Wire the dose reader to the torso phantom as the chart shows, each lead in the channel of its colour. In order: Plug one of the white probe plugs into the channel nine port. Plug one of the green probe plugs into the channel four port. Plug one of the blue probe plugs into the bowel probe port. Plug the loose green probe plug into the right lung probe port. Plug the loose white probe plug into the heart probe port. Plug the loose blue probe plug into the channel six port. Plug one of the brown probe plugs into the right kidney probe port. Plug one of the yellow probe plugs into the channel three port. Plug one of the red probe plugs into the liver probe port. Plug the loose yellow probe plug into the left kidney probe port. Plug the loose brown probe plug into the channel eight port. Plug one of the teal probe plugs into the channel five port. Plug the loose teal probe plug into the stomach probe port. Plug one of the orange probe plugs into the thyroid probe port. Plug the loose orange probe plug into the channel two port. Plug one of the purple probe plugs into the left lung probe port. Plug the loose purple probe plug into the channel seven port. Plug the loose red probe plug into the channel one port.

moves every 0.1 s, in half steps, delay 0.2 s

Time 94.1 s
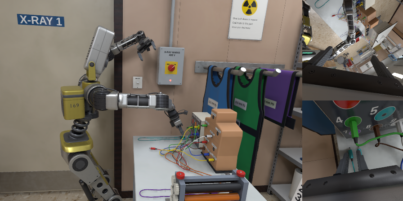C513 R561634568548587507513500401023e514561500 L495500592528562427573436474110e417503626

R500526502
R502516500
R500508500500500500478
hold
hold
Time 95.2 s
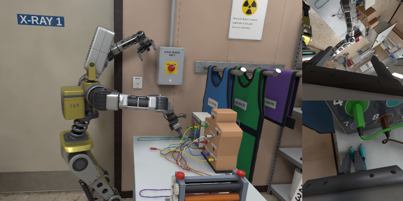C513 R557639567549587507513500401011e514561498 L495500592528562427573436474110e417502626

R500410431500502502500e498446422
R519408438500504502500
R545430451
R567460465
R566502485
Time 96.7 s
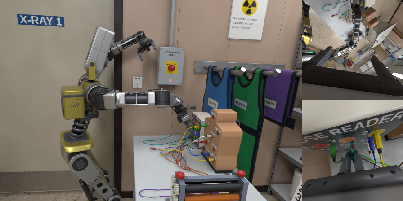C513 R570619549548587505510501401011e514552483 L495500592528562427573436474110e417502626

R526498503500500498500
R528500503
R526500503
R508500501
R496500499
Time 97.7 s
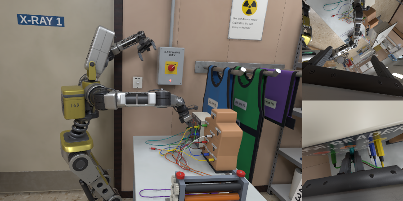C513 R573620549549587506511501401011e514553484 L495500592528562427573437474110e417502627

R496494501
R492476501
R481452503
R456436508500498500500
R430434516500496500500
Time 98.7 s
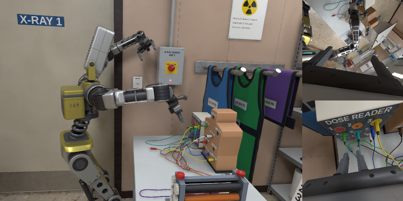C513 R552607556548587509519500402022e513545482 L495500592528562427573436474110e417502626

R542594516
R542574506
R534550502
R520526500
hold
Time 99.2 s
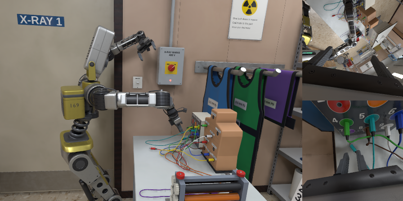C513 R559630560548587510522500402022e515557490 L495500592528562427573436474110e417502626

R500500500
hold
R502502500500500500505
R508516503
R511530506
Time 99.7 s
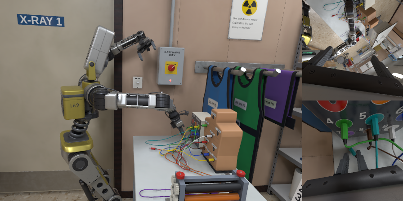C513 R561633560548587511522500402027e515558490 L495500592528562427573436474110e417502626

R508532503
R504528501
R502516500500498500500
R500508500500498502473
hold
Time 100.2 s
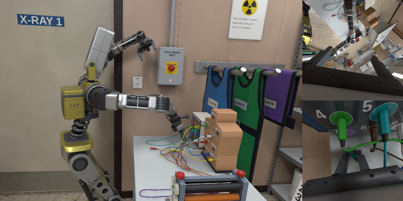C513 R563640561547587511522500403027e514562493 L495500592528562427573436474110e417502626

hold
hold
hold
hold
R496496501
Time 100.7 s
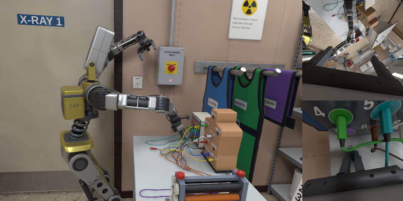C513 R563640561547588511523500403012e514563493 L495500592528562427573436474110e417502626

R482476501
R464450499
R448426497
R438414493
R436408482e495442462
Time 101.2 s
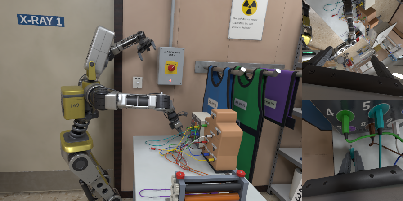C513 R556630561547587511523500403012e515557489 L495500592528562427573436474110e417502626

R438408472500502500500e491442460
R442410463502502500500
R445414454504502501500
R450418440506504503500
R456422431506506503500
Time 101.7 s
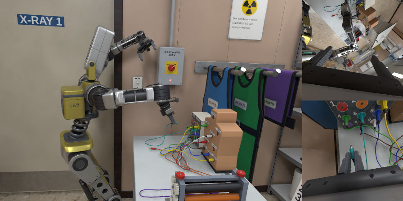C513 R541607554548587512522501402012e513545479 L495500592528562427573436474110e417502626

R464428420508506501500
R469438411508504501500
R479450401508504503500
R491460395508506503500
R502474391508506503500
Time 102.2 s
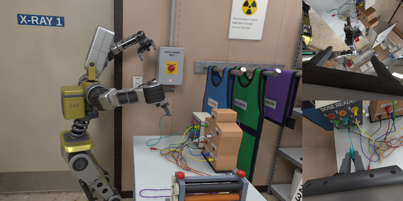C513 R530587530547587517517510402012e501541449 L495500592528562427573436474110e417502627

R512488390508506501500
R526506391508504501500
R537520395508504501500
R546534403506504501500
R555544412504504501500
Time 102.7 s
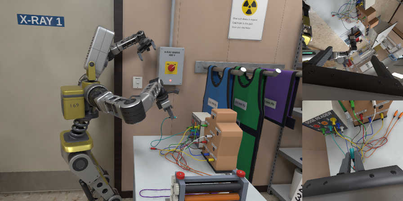C513 R535585501546586522513518402012e480556426 L495500592528562427573436474110e417502627

R563554424504504501500e468526488
R569562435e489516496
R576564449
R580568460
R586566473
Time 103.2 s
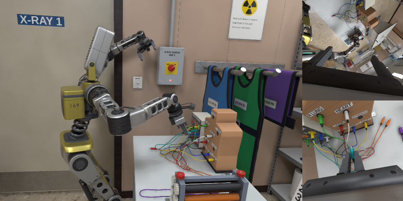C513 R553601481546586524511521403012e473562422 L495500592528562427573436474110e417503626

R590562484
R584546495
R569528502
R539512507
R513502506
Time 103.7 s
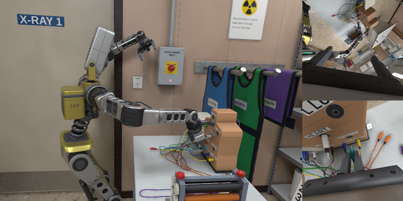C513 R575615476546586523510521403012e486557430 L495500592528562427573436474110e417502626

hold
hold
R506500503
R510500502
R514500502
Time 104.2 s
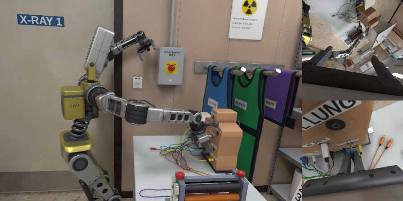C513 R577615477546585523510521403012e488556432 L495500592528562427573436474110e417503626

R516500503
R522500504e517488517
R528498503
R528498503
R522498502501500496500
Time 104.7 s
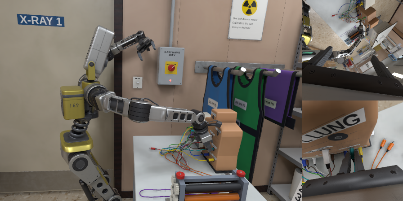C513 R580615477545586523510521403012e492554435 L494500592528562427572436474110e417502626

R510500502
R498500500
R496500501
hold
hold
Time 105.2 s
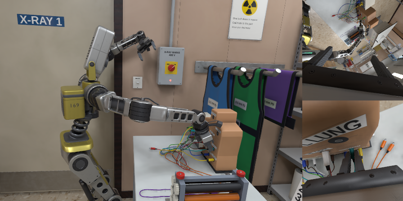C513 R580615477546586523511521403012e491555434 L495500592528562427573437474110e417502626

hold
R498500502500498500511
hold
hold
hold
R498496500500502502500
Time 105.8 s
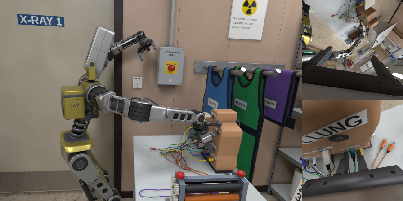C513 R580615478546585524511521403023e491555434 L495500592528562427573436474110e417502626

R489478492500504502500
R481462480496510501500
R483472450491524504500
R490494421487538506500
R502530411483546505500
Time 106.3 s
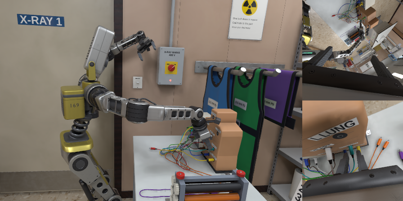C513 R577610472546587516501518402023e487555431 L495500592528562427573436474110e417502626

R513560417481548503500
R519578428482546501500
R521580439484538499500
R515570460490524498500
R510554479496510499500
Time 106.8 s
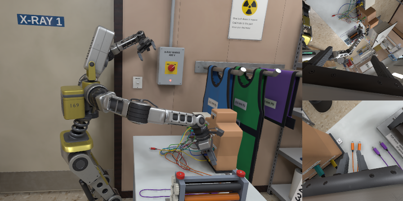C513 R580625451544588483461502408023e492556435 L495500592528562427573436474110e417502626

R505528493
R502508498
R500500500
hold
R500502500
R503516496500498500500
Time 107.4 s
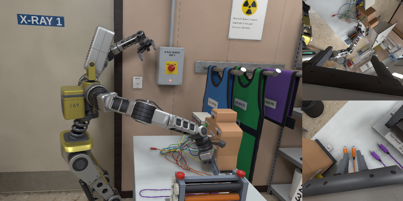C513 R582632448544588479457500410023e494557438 L495500592528562427573436474110e417502626

R505530495500496500500
R505534495500496500500
R503528496
R500516498
R500508500500500500478
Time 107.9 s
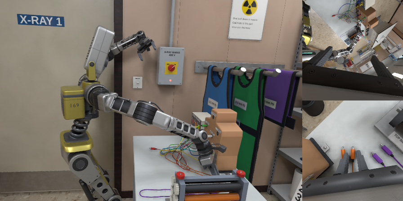C513 R583639447544588480459501409023e496559440 L495500592528562427573436474110e417502626

hold
hold
hold
R495500503
R475492514500498500500
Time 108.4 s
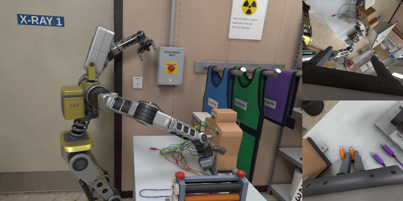C513 R583640447544587480459500409012e496559440 L495500592528562427573436474110e417502626

R455478524500496500500
R445450537500490500500
R447426545500484502500
R457410547500480502500
R469402547502476502500
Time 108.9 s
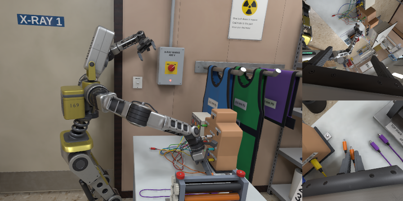C513 R571630455546587484466500406012e487558431 L495500592528562427573436474110e417502626

R479400549502474502500
R487398550500474502500
R493398552500474502500
R497398552500472500500
R500400555500474500500
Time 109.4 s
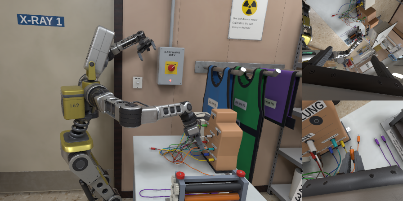C513 R566602468547588495489500401012e482557427 L495500592528562427573436474110e417502626

R506402558500476500500
R517406562500480498500
R527420562500484498500
R540458550
R547496535
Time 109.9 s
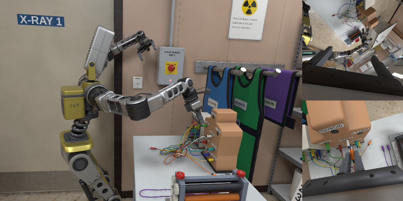C513 R569577484548588505510500400012e491549435 L495500592528562427573436474110e417502626

R531508518
hold
R500500498
hold
hold
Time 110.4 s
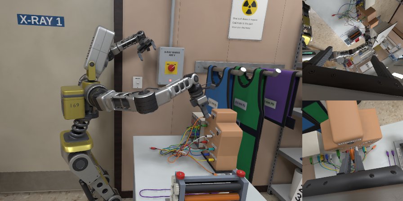C513 R575576489548588505511500401012e496547441 L495500592528562427573436474110e417502626

hold
R504500501
R512498502
R516498503e504488509
R518500501
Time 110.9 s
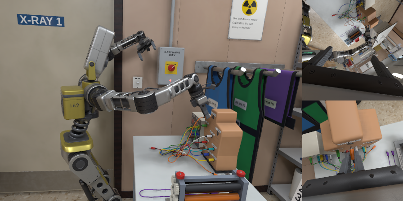C513 R576576489548588505510500401012e497547441 L495500592528562427573436474110e417502626

R520498502
R526498503
R528498503
hold
R506500501
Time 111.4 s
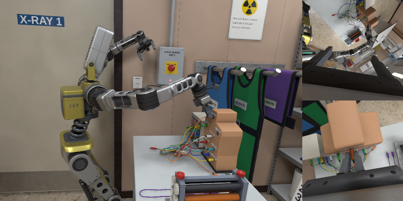C513 R580576489546589505510500401012e499545445 L494500592528562427572436474110e417502626

R496500499
R492500499
hold
hold
R494500501500500502511
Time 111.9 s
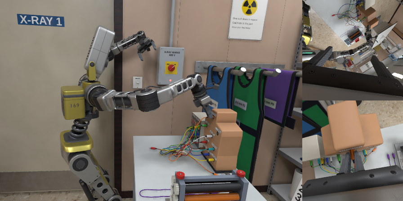C513 R580576489549587505510500401012e498545443 L495500592528562427573437474110e417502626

hold
hold
R500500500500500500500
R498496498500500500510
R483478493
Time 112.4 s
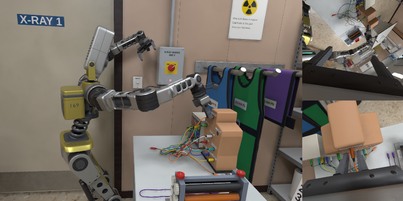C513 R579576489548587505510500401023e497545443 L495500592528562427573436474110e417502626

R462460485
R440468459500504498500
R431492433498510498500
R450532418498516498500
R480568417499520496500
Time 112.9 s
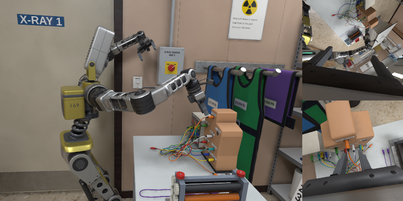C513 R567570481550587503507500400033e490549434 L495500592528562427573436474110e417502626

R507594426499524494500
R526602438499524494500
R536602448499522494500
R542604457499522494500
R545606463499518494500
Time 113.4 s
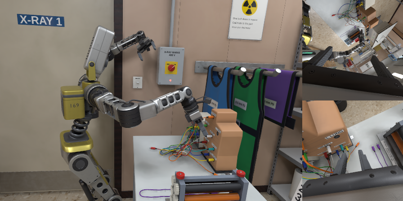C513 R570594462554584492486499401033e481557426 L495500592528562427573436474110e417502626

R548606470499514494500
R548606480501508496500
R544606492e546498537 Le498500500
R532590504
R518562511
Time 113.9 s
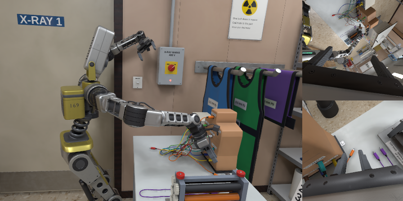C513 R581620455555582486475500403033e486558430 L495500592528562427573436474110e417502626

R504536509
hold
R502500500
hold
R502502502
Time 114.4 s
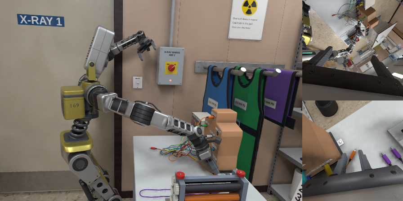C513 R584632456556582486475500403033e493559436 L495500592528562427573436474110e417502626

R504516501
R508530501498502500500
R508532503
R504526501
R500516500
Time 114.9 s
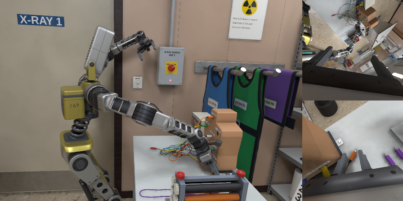C513 R586637457556582485475499403033e496560439 L495500592528562427573436474110e417502626

R500508498500502500496
R496502491500510500500
R491500482500520500497
R490500476500526500500
R490500478500528498500
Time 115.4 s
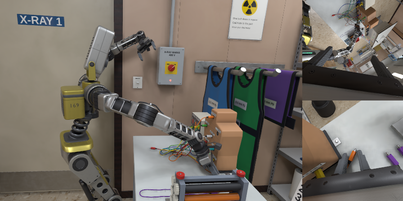C513 R585640455554582481467500406025e496560440 L495500592528562427573436474110e417502626

R494500487500518500500
R499500496500506500500
hold
R500500500500500500475
hold
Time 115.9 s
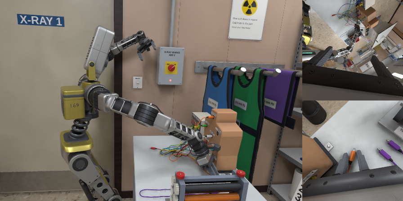C513 R583640451552581474455500411025e497561440 L495500592528562427573436474110e417502626

hold
hold
hold
hold
R481476503
R460448505
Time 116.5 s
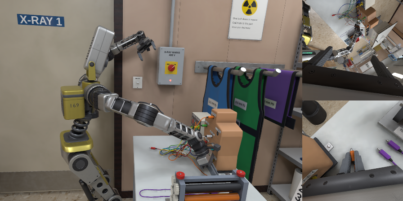C513 R583639451552581474455500411012e497561440 L495500592528562427573436474110e417502626

R444424506500496500500
R435416511500492502500
R432412518502490502500
R429412524502488502500
R429416534500486502500
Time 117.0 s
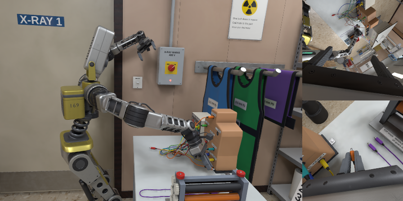C513 R570622454552582476458500409012e482559427 L495500592528562427573436474110e417502626

R429420546500486502500
R432428559500484502500
R436436572502484502500
R444446585502484502500
R452456597500482502500
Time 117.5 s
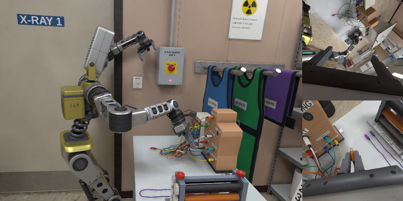C513 R551601466555582484471500404012e472560422 L495500592528562427573436474110e417502626

R462468607500482502500
R471480615500482502500
R483494617500482500500e573462558
R495504619502482500500e573456566
R507510617502484500500
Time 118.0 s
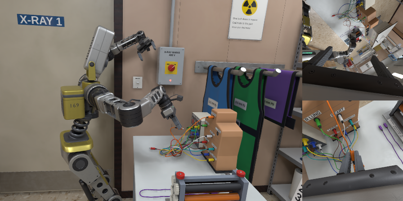C513 R540591494556583493487500401012e488553432 L495500592528562427573436474110e417502626

R516520615502484500500
R527526611500484498500
R538530606500484498500
R551536601502486498500
R562538593502488498500e535500586
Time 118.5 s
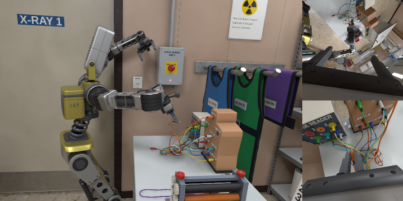C513 R544596525556583501502500400012e506547456 L495500592528562427573436474110e417502626

R576538577500490498500e528506580
R586534562
R584528540
R571518521
R544508506
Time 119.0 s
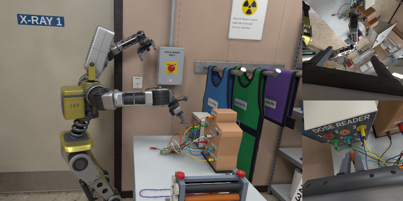C513 R560605546556582505510500401012e513549474 L495500592528562427573436474110e417502626

hold
hold
hold
hold
hold
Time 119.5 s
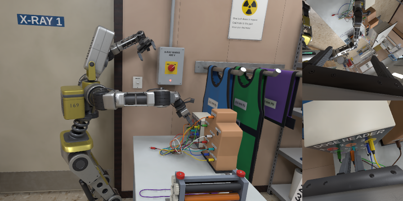C513 R570608549557582506510500401012e514551479 L495500592528562427573436474110e417502626

hold
R502500498
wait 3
R506498501501500496500
R512496502501500492500
R514498502
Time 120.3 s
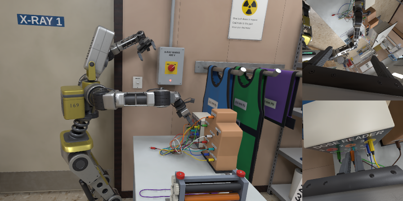C513 R571608549558581506510500401012e514551479 L495500592528562427573436474110e417502626

R516500503500500498500
R522500502
R528500503
R528500501
R522498502
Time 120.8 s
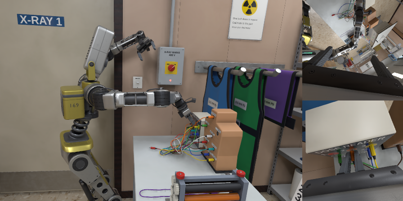C513 R574607549559581506510500401012e514551481 L494500592528562427572436474110e417502626

R510500500
R498500498
R496500499
hold
hold
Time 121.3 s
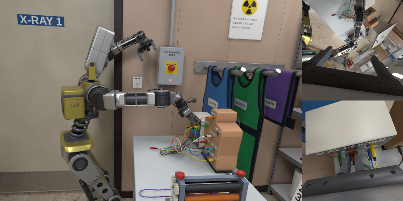C513 R574607549560580507510500401012e514551480 L495500592528562427573437474110e417502626

hold
R498500500500500500511
hold
hold
hold
R496496499
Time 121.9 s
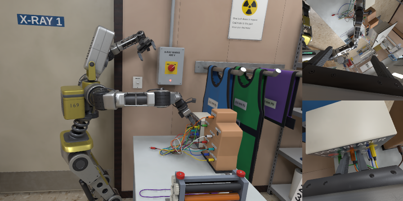C513 R574607549560580507510500401023e514551480 L495500592528562427573436474110e417502626

R485470495
R470440488
R459416470500502500500
R454406449500504502500
R458410427499504504500
